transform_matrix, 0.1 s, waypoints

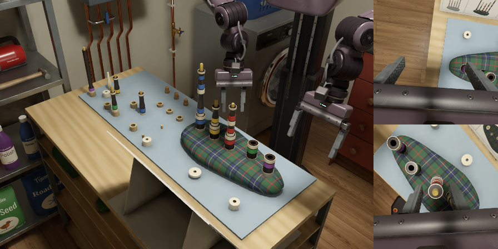R 533 18 238, 23 19 -95, 63 -77 0, 46. L 611 302 290, 34 -5 -94, -15 -99 0, 110. Base. Camera 1389 499 903, -63 -49 -60, -61 79 0
right matrix: 0.738 0.635 0.228 0.533 0.606 -0.773 0.191 0.018 0.297 -0.003 -0.955 0.238; gripper: 0.046
left matrix: 0.928 -0.154 0.339 0.611 -0.147 -0.988 -0.049 0.302 0.343 -0.004 -0.939 0.290; gripper: 0.110
base: 0.000 0.000 0.000

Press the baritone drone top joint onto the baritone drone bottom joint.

right matrix: 0.742 0.630 0.228 0.533 0.601 -0.776 0.192 0.018 0.298 -0.005 -0.955 0.239
left matrix: 0.928 -0.154 0.339 0.611 -0.146 -0.988 -0.049 0.301 0.343 -0.004 -0.940 0.290
